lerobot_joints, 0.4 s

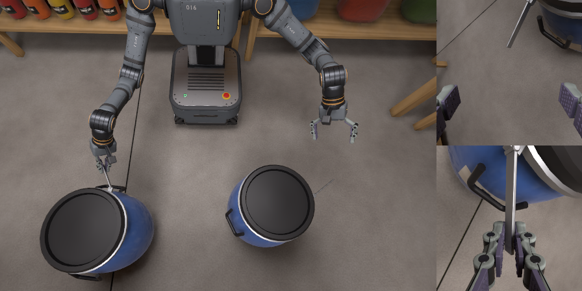R joints 31 19 90 3 -93 -36, 634 -383 466, 44 -27 -86, 41 -79 46, 9. L joints 24 56 108 38 -92 -20, 570 465 602, 58 27 -77, -32 -79 -52, 106. Torso joints 230. Camera 891 33 1334, -38 3 -93, 1 100 3
{"right_j1.pos": 30.7, "right_j2.pos": 18.7, "right_j3.pos": 89.5, "right_j4.pos": 3.3, "right_j5.pos": -92.9, "right_j6.pos": -36.1, "right_grip.pos": 9, "left_j1.pos": 24.5, "left_j2.pos": 55.6, "left_j3.pos": 108.2, "left_j4.pos": 38.4, "left_j5.pos": -92.4, "left_j6.pos": -19.9, "left_grip.pos": 100, "t1.pos": 230.2}

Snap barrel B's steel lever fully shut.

{"right_j1.pos": 31.0, "right_j2.pos": 26.1, "right_j3.pos": 85.7, "right_j4.pos": 17.9, "right_j5.pos": -86.2, "right_j6.pos": -50.9, "right_grip.pos": 7, "left_j1.pos": 24.6, "left_j2.pos": 55.3, "left_j3.pos": 108.2, "left_j4.pos": 38.1, "left_j5.pos": -92.5, "left_j6.pos": -20.1, "left_grip.pos": 100, "t1.pos": 230.2}
